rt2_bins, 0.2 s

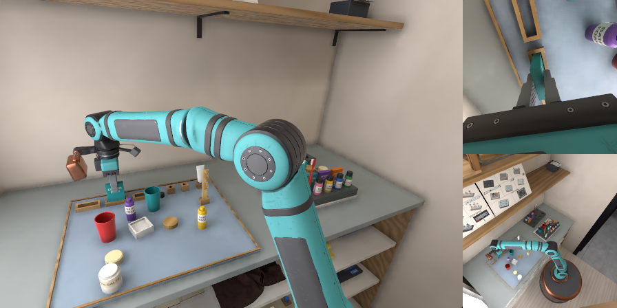R 725 442 75, 0 0 -100, -100 2 0, 14. Camera -88 405 557, 81 -41 -42, -43 -90 5

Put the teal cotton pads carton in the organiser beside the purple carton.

0 129 117 147 128 128 128 226
